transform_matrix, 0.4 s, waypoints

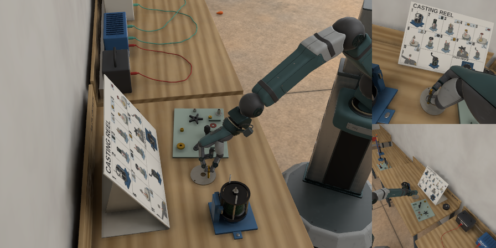R 595 -446 48, 45 12 -88, 27 -96 0, 0, tips 15 38 124, 16 56 125, 7 44 64. Base. Camera 1394 -198 969, -69 -28 -66, -38 92 0
matrix: 0.851 0.271 0.450 0.595 0.241 -0.963 0.125 -0.446 0.467 0.002 -0.884 0.048; gripper: 0.000; thumb: 0.015 0.038 0.124; index: 0.016 0.056 0.125; middle: 0.007 0.044 0.064
base: 0.000 0.000 0.000

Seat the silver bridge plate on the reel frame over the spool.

matrix: 0.851 0.461 0.254 0.594 0.441 -0.888 0.131 -0.445 0.286 0.000 -0.958 0.048; gripper: 0.001; thumb: 0.016 0.050 0.120; index: 0.018 0.045 0.121; middle: 0.007 0.045 0.062
base: 0.001 0.000 0.000
